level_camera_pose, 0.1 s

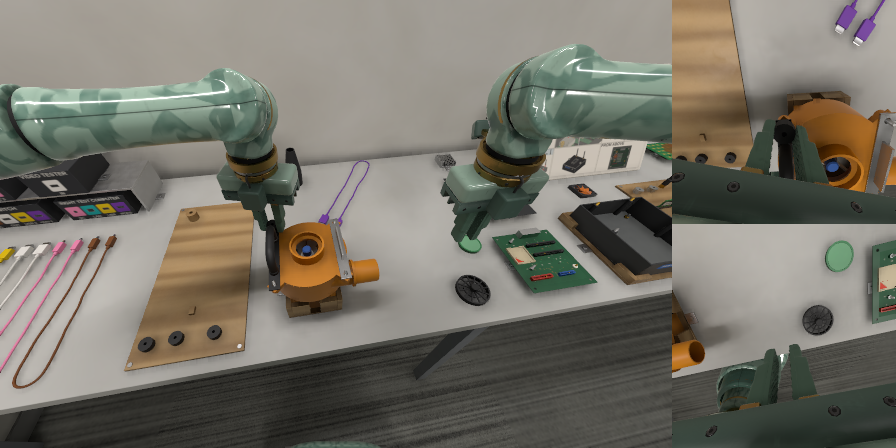R 210 310 262, 2 100 0, 99 -2 17, 14. L -118 343 310, 0 100 0, 99 0 -12, 21. Base. Head 0 48. Camera 1291, 0 74 67, 100 0 0
R552578316502600500599498517014 L471586327500600500599500488021 B500500500 E500500

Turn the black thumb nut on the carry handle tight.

R553578316 L471586327500600500586500449013
